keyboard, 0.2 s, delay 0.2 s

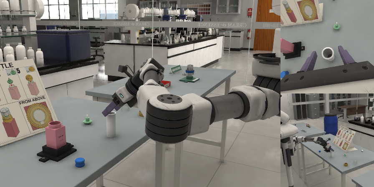R -103 323 1019, -63 70 32, 46 1 89, 66. Base. Camera 428, 0 25 97, 100 0 0

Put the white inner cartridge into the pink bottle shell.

> f1 x36
